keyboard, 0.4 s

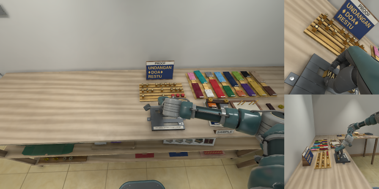R 106 616 374, 0 100 1, -2 -1 100, 6, tips 15 32 124, 16 60 126, 6 45 63, -10 42 56, -22 42 51. Base. Camera 651, 0 78 62, 100 0 0

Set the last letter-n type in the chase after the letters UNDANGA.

> f2 thumb 0 -13 4 index -2 13 4 ring 1 0 0
